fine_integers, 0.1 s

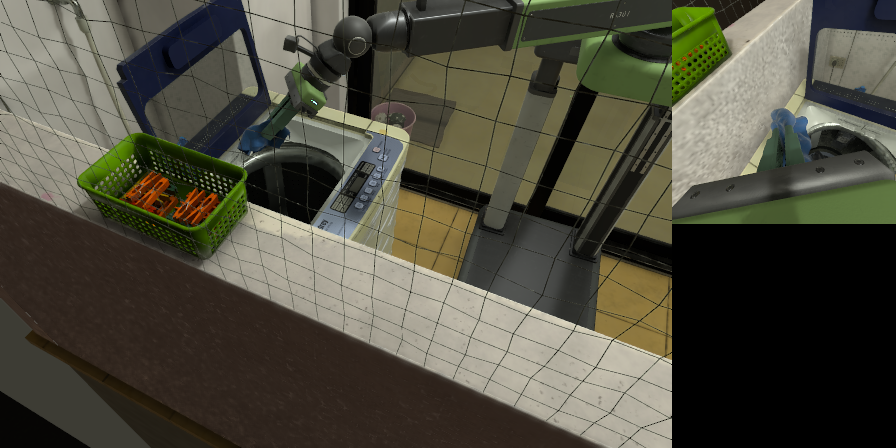R 577 -702 1124, 43 -56 -71, -80 -60 0, 7. Camera 1260 -247 1755, -60 -26 -76, -39 92 -1
57701,-70151,112380,23527,-11710,9708,679

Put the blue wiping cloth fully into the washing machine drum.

53260,-73264,109026,24416,-13209,7189,646
